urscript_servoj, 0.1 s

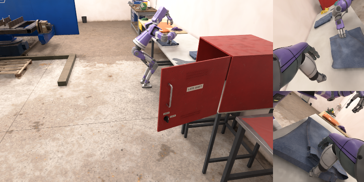R joints 95 84 -61 134 121 -57 -51, 348 -168 836, 0 17 -99, 2 99 17, 84, tips 15 -3 124, 21 96 125, 4 96 125, -12 97 122. L joints 143 68 -64 110 118 -89 -6, 429 211 1064, 1 1 -100, -50 86 0, 62, tips 15 -8 125, 21 -85 125, 4 -86 125, -12 -86 122. Torso joints 260. Base. Camera -648 -3227 1742, 12 86 -50, 99 -14 0
servoj([1.6645, 1.4733, -1.0728, 2.3362, 2.1068, -0.9894, -0.8825]) # right
rq_move(31) # right
set_thumb([0.015, -0.003, 0.124]) # right
set_index([0.021, 0.096, 0.125]) # right
set_middle([0.004, 0.096, 0.125]) # right
set_ring([-0.012, 0.097, 0.122]) # right
servoj([2.5037, 1.1788, -1.1187, 1.9257, 2.0670, -1.5509, -0.1131]) # left
rq_move(90) # left
set_thumb([0.015, -0.008, 0.125]) # left
set_index([0.021, -0.085, 0.125]) # left
set_middle([0.004, -0.086, 0.125]) # left
set_ring([-0.012, -0.086, 0.122]) # left
set_torso([0.260])
set_base([0.000, 0.000, 0.0000])

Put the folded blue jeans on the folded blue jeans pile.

servoj([1.6660, 1.4781, -1.0694, 2.3303, 2.1140, -0.9989, -0.8892]) # right
rq_move(16) # right
set_thumb([0.015, -0.006, 0.124]) # right
set_index([0.021, 0.100, 0.125]) # right
set_middle([0.004, 0.100, 0.125]) # right
set_ring([-0.012, 0.100, 0.122]) # right
rq_move(89) # left
set_index([0.021, -0.086, 0.125]) # left
set_base([0.000, 0.000, -0.0001])
